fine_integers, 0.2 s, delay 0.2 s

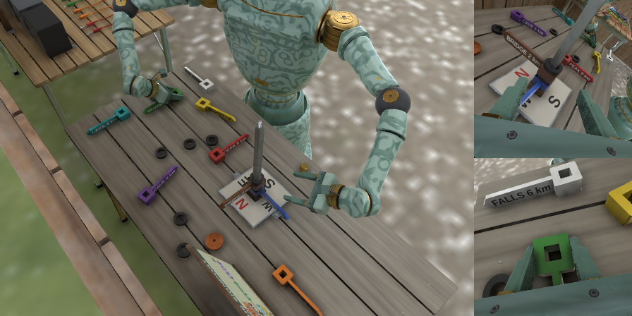R 331 -294 731, -70 25 -67, 34 94 0, 44. L 576 324 871, -2 -92 -39, -96 -9 25, 68. Base. Camera 1187 500 1871, -50 -30 -81, -50 86 -1
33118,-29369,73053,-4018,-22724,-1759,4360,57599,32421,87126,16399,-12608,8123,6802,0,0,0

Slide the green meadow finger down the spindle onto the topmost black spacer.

33434,-28870,77991,-4306,-22812,-1702,3333,57601,32420,87130,16399,-12608,8123,6802,3,-19,1
